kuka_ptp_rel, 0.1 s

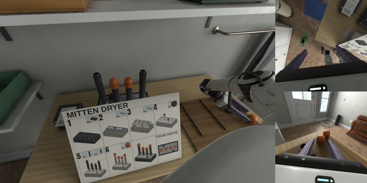R joints 60 64 -111 42 -110 97 140, 159 -753 47, -82 -40 -41, -44 90 0, 61. L joints 115 60 -97 117 108 -98 69, 381 260 275, 0 0 -100, 20 -98 0, 128. Torso joints 394. Base. Head -32 42. Camera 141 -44 570, 63 -39 -67, -53 -85 0

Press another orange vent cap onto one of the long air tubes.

R: PTP_REL {A1 -1.06, A2 0.50, A3 0.00, A4 0.05, A5 0.33, A6 -1.12, A7 0.11}
